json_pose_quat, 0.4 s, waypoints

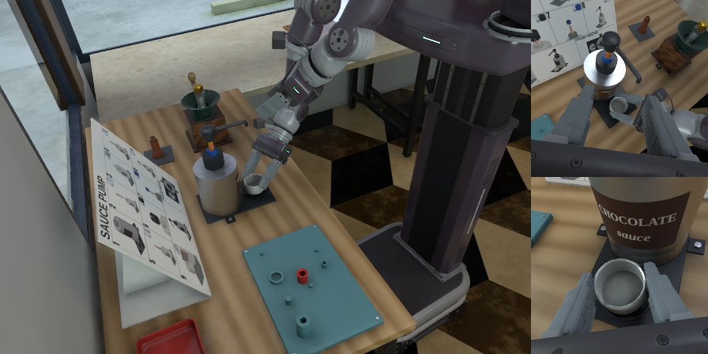R 492 -137 35, 76 27 -59, 33 -94 0, 54. L 476 -42 312, 44 -60 -67, -77 -63 7, 54. Base. Camera 809 615 743, -32 -69 -65, -87 48 -8
{"right": {"position": [0.492, -0.137, 0.035], "rotation": [0.077, -0.880, -0.147, -0.445], "gripper": 0.054}, "left": {"position": [0.476, -0.042, 0.312], "rotation": [0.200, 0.832, -0.379, 0.353], "gripper": 0.054}, "base": [0.000, 0.000, 0.000]}

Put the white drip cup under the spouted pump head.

{"right": {"position": [0.491, -0.140, 0.031], "gripper": 0.049}, "left": {"position": [0.476, -0.043, 0.312], "rotation": [0.199, 0.832, -0.379, 0.352]}}
